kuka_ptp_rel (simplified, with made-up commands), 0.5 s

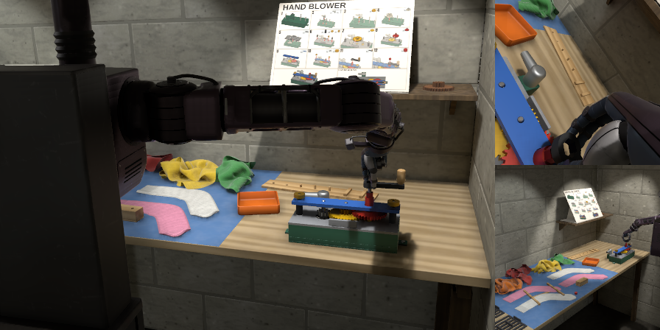R joints 94 78 -112 73 111 -37 -32, 502 -494 159, 3 -8 -100, 97 25 1, 21, tips 12 18 104, 20 53 105, 5 50 105, -8 36 47, -18 35 43. Torso joints 708. Base. Camera -730 -497 579, 93 24 -29, 24 -97 -4

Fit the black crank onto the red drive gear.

PTP_REL {A1 -3.53, A2 -1.17, A3 0.34, A4 -1.77, A5 2.91, A6 2.62, A7 -2.67}
GRIP(6.2)
SET_thumb({thumb_x -1.1, thumb_y -4.0, thumb_z 1.0})
SET_index({index_x 0.0, index_y 2.0, index_z 0.0})
SET_middle({middle_x 0.2, middle_y 2.1, middle_z 1.0})
